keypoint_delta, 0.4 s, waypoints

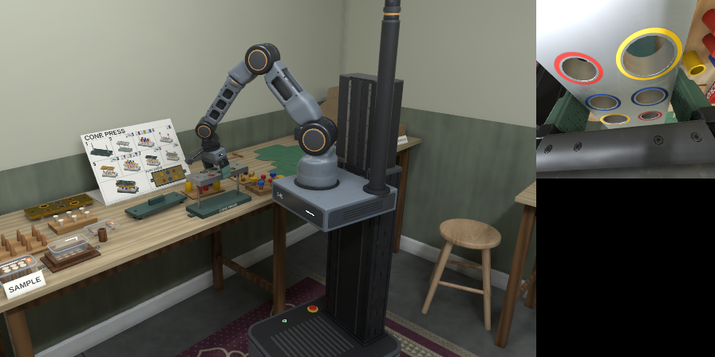R -199 588 1627, 16 97 15, -70 0 71, 92. Base. Camera 733, 0 35 94, 100 1 0

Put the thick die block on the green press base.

R499508499493499507507499493 B500500500
